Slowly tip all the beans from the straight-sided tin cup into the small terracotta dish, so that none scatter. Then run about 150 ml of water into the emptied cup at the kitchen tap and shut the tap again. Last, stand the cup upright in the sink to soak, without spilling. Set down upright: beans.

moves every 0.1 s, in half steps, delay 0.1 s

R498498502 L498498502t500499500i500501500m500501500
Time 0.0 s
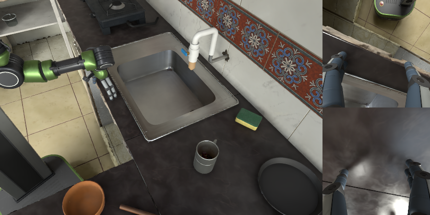C549 R380700247500600500573500431126t500425646i512574647m488574647e334613290 L431700453500600500428500569126t500575645i512426647m488426647e361640416

R498496500 L500496500500500498500t500495500i500505500m500505500
R502494498 L502490498499498494500i500505500m500505500
R508488491498500498500 L509480494498496487500t500495500i500505500m500505500
R513484486 L518468489498494479500t500495500i500504500m500504500
R518476479497500495500 L528454483496490471500t500495500i500505500m500505500
R525468475495500495500 L535442476495486462500t500496501i500503501m500503501
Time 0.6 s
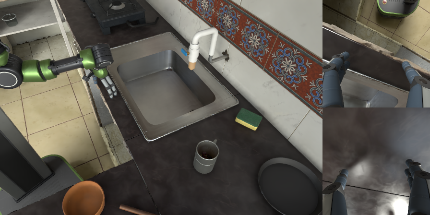C549 R382698246500600500573499431126t500425646i512574647m488574647e336611289 L433697452506600500426504568119t500568646i512433647m488433647e360640416

R533460468493500493500 L543436470492482458500t500488503i500509502m500509502
R540454461491500492500 L546436464490480457500t500497500i500502500m500502500
R545448456488500487500 L551440459488478459500t500492501i500506501m500506501
R548444454487500485500 L554444456485474460500t500505498i500496499m500496499
R545442456483500482500 L555450452483472462500t500506499i500496499m500496499
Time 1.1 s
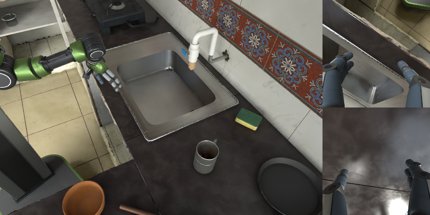C549 R389691238505600495572493431126t500425646i512574647m488574647e340605285 L442685446533594497423528558103t500560647i512440648m488440648e355640414

R543442458482500480500 L555454448481470464500
R538446463478500477500 L556458444478470465500t500503499
R531448469478500477500 L556460444478468469500
R523450476478500477500 L557462440475468471500
R518452483478500477500 L557464440475468471500
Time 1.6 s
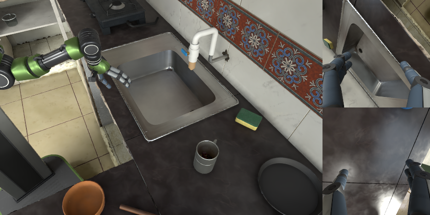C549 R398680230519597482570474434126t500425646i512574647m488574647e338607287 L455676435556583496424554536112t500565646i512436647m488436647e354640415

R510452490478500477500 L558466436473468472500
R505450495478500475500 L558468436473468472500
R498448500478500475500 L558468436473468474500
R493444505478500475500 L558470434473468474500
R488440508478500477500 L558470434470466476500
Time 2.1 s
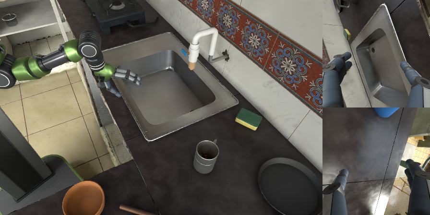C549 R402670227534588468564453439126t500425646i512574647m488574647e331617294 L467669422572570497431572508112t500565645i512436647m488436647e356640416

R485436513478500477500 L558470432470466476500
R480432516478500477500 L556470432470468478500
R477428522478500477500 L556470432470468478500
R473424523478500477500 L556470432470468478500
R470422527478500477500 L556470432468468477500
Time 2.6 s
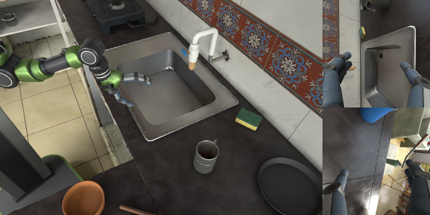C549 R399657229547576455555435448126t500425646i512574647m488574647e322626302 L480663408582557503445580478112t500565645i512436647m488436647e361640416

R470426527480500480500 L556470432468468477500
R473432525483500482500 L555470431467468479500
R477442522487500485500 L554470433467468479500
R480452518488500487500 L554470433467468479500
R485464513492500490500 L554470433467468479500
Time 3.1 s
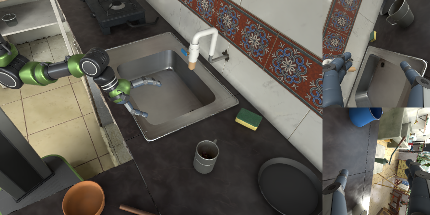C549 R394642234557562446545422457126t500425646i512574647m488574647e314632309 L492657395588546512466579449112t500565645i512436647m488436647e367640415

R488476510 L555470431467470479500
R493484505496500497500 L554468433467470479500
R495492503 L554468433467470479500
L554466435465470479500
L554466435465470479500
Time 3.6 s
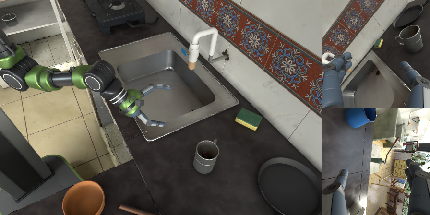C549 R392637235559558443542418460126t500425646i512574647m488574647e312633311 L504651381590537523490568428112t500565645i512436647m488436647e376639411

L554466435465472481500
L554466435465472481500
L553466437463472480500
L553464437464474478500
L553464439464474478500
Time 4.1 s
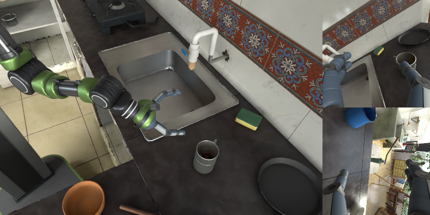C549 R392637235559557443542418461126t500425646i512574647m488574647e312633312 L515644368589531533516548414112t500565645i512436647m488436647e387636404

L553462439463476480500
L553462439461476480500
L555460442461478480500
L552462445463480482500
L546464452466484485500
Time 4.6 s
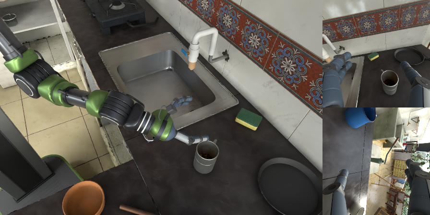C549 R392637235559557443542418461126t500425646i512574647m488574647e312633312 L527637356586528542537521409112t500565645i512436647m488436647e399630394

L536472462472488488500
L525478475480492490500
L515486487487494493500
L505492495
hold
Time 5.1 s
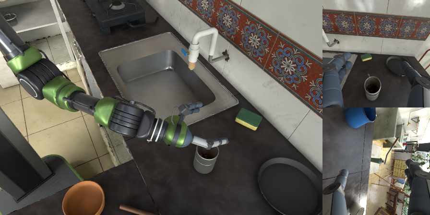C549 R393637235559557443542418461126t500425646i512574647m488574647e312633312 L534632349585529544546501411112t500565645i512436647m488436647e407624387

hold
L498498502
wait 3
R496498501 L495496503
R496496501 L495496505
hold
hold
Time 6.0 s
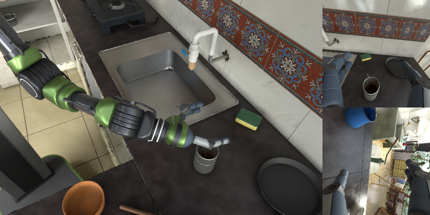C549 R392637235559557443542418461126t500425646i512574647m488574647e312633312 L535632349585529544546500411112t500565645i512436647m488436647e407624387

hold
hold
R498502502 L498500502
R498512502e500512498 L498510502e502510498
R496526501e500528498 L498524502e502526498
R496542501e500544498 L498542502e502542498
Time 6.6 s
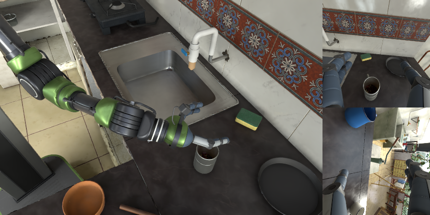C549 R392638235559557443542418461126t500425646i512574647m488574647e312634312 L534632349585529544546500411112t500565645i512436647m488436647e407624387

R498556502e500552500 L498554500e502550498
R498564502e498556502 L498564500e502554498
R498566502e498558502 L498564500e502554498
R498562502e500556500 L498560502e502554498
R498558502e500556498 L498556502e502554498
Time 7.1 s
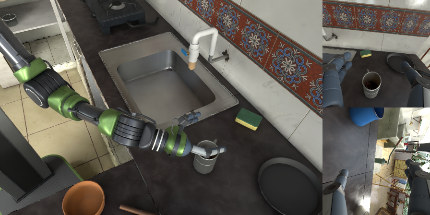C549 R392650235559557443542418461126t500425646i512574647m488574647e311644312 L535645349585529544546500411112t500565645i512436647m488436647e407634387

R498554502e502556498 L498554502e502554498
R498554502e502556498 L498554502e502554498
R498554502e502556498 L498554502e502554498
R498552502e503554496 L498552502e502554498
R498554502e502554498 L498552502e502554498
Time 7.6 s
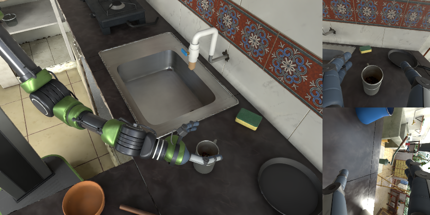C549 R392661235559557443542418461126t500425646i512574647m488574647e311655312 L535656349585529544546500411112t500565645i512436647m488436647e407646387

R498554500e502554498 L498552502e502554498
R498554500e502554498 L498552502e502554498
R498552500e503554496 L498552502e502554498
R498548502e503554496 L498548502e502554498
R498538502e505550493 L498538502e503550496
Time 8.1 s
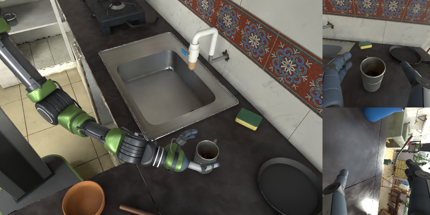C549 R392673235559557443542418461126t500425646i512574647m488574647e311667312 L534667349585529544546500411112t500565645i512436647m488436647e407657387

R498524502e505534495 L498524502e503534496
hold
hold
hold
L496498501
L490500498500498500500
